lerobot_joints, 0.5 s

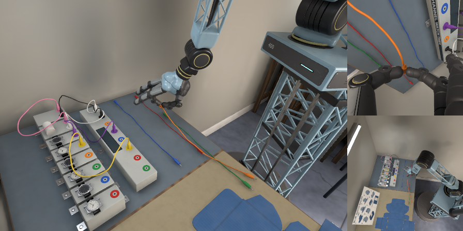R joints -19 49 -18 131 5 -21 11, 622 -33 116, 40 -20 -89, 90 -8 42, 4, tips 0 -16 158, 30 100 175, 0 11 161, -30 98 175. Torso joints 694. Base. Camera 756 662 612, -22 -76 -61, -97 21 9
{"j1.pos": -19.0, "j2.pos": 48.9, "j3.pos": -17.6, "j4.pos": 131.3, "j5.pos": 5.5, "j6.pos": -20.9, "j7.pos": 11.2, "grip.pos": 3, "thumb_x.pos": 0.0, "thumb_y.pos": -16.2, "thumb_z.pos": 158.1, "index_x.pos": 30.3, "index_y.pos": 99.6, "index_z.pos": 174.7, "middle_x.pos": 0.0, "middle_y.pos": 11.0, "middle_z.pos": 160.8, "ring_x.pos": -30.3, "ring_y.pos": 97.6, "ring_z.pos": 174.9, "t1.pos": 693.9, "forward.pos": 0.0, "left.pos": 0.0, "turn_left.pos": 0.0}

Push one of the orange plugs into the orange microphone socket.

{"j1.pos": -0.3, "j2.pos": 48.3, "j3.pos": 3.1, "j4.pos": 124.0, "j5.pos": 4.7, "j6.pos": -24.2, "j7.pos": 29.7, "grip.pos": 0, "thumb_x.pos": 0.0, "thumb_y.pos": 4.8, "thumb_z.pos": 144.1, "index_x.pos": 30.3, "index_y.pos": 97.0, "index_z.pos": 175.5, "middle_x.pos": 0.0, "middle_y.pos": -21.0, "middle_z.pos": 135.3, "ring_x.pos": -30.3, "ring_y.pos": 94.2, "ring_z.pos": 175.9, "t1.pos": 694.0, "forward.pos": -0.2, "left.pos": 0.0, "turn_left.pos": 0.0}
